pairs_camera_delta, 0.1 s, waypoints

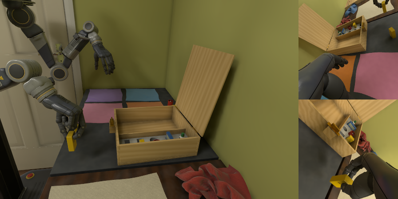R -257 115 562, -1 99 15, 99 -1 16, 13, tips 15 31 124, 24 60 125, 6 60 125, -10 41 57, -21 41 52. L -266 -165 952, -5 92 40, -72 -31 62, 96, tips 15 12 123, 21 -106 124, 4 -106 125, -13 -107 122, -28 -104 102. Base. Camera 469, 5 -91 -40

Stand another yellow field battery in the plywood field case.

R: position x=+15 y=-32 z=-11 rotation rx=+0.3 ry=+0.4 rz=-0.1 grip=-12 thumb thumb_x=+1 thumb_y=+15 thumb_z=-4 index index_x=-1 index_y=-8 index_z=-3 middle middle_x=-1 middle_y=-8 middle_z=-3 ring ring_x=+0 ring_y=-1 ring_z=+1 little little_x=+0 little_y=+0 little_z=+0 | L: position x=+0 y=+0 z=+0 | base forward=+0 left=+0 turn_left=+0.0
